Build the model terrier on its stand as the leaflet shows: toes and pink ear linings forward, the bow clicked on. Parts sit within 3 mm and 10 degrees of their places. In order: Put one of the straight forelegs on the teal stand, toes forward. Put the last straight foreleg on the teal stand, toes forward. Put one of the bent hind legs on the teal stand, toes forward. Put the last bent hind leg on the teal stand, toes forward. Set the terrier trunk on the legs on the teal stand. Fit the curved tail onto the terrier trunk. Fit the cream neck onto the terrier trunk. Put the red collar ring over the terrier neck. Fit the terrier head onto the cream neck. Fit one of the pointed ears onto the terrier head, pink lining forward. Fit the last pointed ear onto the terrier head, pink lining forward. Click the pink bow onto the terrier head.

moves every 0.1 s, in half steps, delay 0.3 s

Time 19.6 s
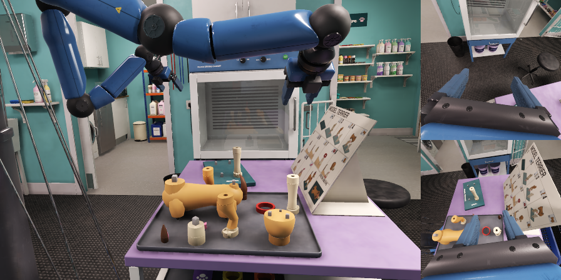C513 R555522435498564576600500502051e476481402 L455518593536564568589500454094e376526522

R500536500e500536500 L500536500e500538500
R500534500e500538500 L500534500e500538500
R500534500e500538500 L500534500e500538500
R500538500e500538500 L500538500e499538498
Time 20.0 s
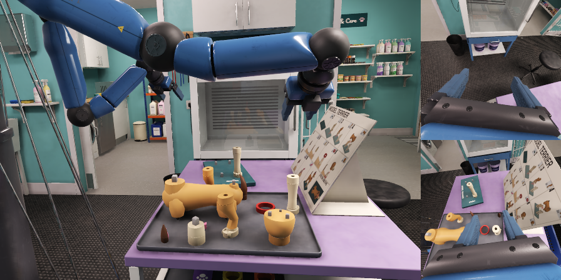C513 R555532435499564577600500502051e477489402 L455528593536564568589500454094e376535521

R497538500e500538500 L498538501e499540498
R499536498e500538500 L498536501e500538500
R500534500e502536499 L500534500e500538500
R500534500e500536500 L499534498e500538500
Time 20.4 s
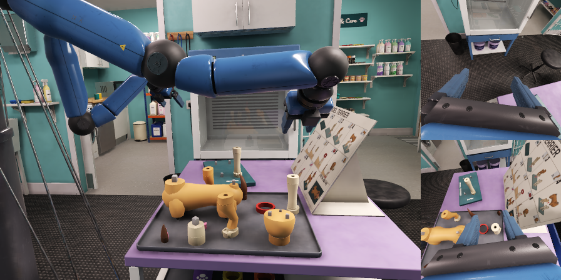C513 R555539435499564576600500502051e477495402 L455535593536565568589500454094e376541521

R500536500e500538500 L500536500e500538500
R500536500e500538500 L500536500e500540500
R498536501e500538500 L500536500e500540500
R498536501e500538500 L500536500e500538500
